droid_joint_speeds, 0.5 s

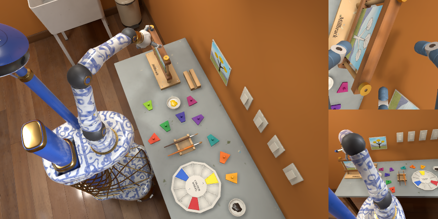R joints -57 13 -20 98 7 31 35, 505 370 1157, 49 38 -79, 87 -10 49, 102, tips 0 -60 147, 51 29 147, -51 30 147. Torso joints 556. Base. Camera 310 -584 2285, 9 42 -90, 93 -36 -8

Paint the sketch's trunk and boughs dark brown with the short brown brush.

[-0.19, -0.05, 0.03, 0.37, -0.58, -0.31, -0.36, 0.28, 0.000, 0.000, 0.000, 0.000, 0.000, 0.000, 0.000, 0.000, 0.000, 0.000, 0.000, 0.000, 0.000]
